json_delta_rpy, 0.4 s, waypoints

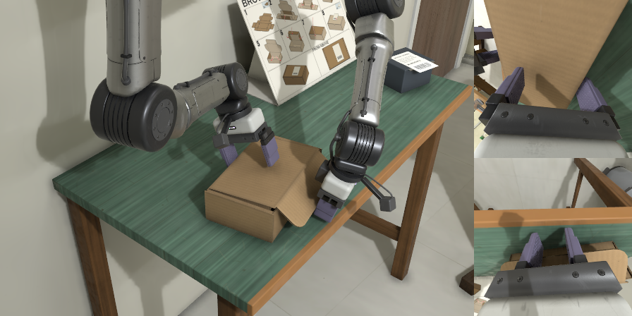R -163 -9 28, 26 2 -97, -6 100 1, 40. L 15 3 90, -36 -2 -93, 93 6 -36, 91. Base. Camera -476 836 770, 44 -69 -58, -85 -53 -1

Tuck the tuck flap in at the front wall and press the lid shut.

{"right": {"position": {"x": 27.5, "y": 1.3, "z": 36.2}, "rotation": {"roll": 0.0, "pitch": -1.5, "yaw": 0.0}}, "left": {"position": {"x": 10.9, "y": 0.3, "z": 11.4}, "rotation": {"roll": -1.6, "pitch": 21.2, "yaw": -0.2}, "grip": 0.96}, "base": {"forward": -0.2, "left": 0.4, "turn_left": -0.1}}
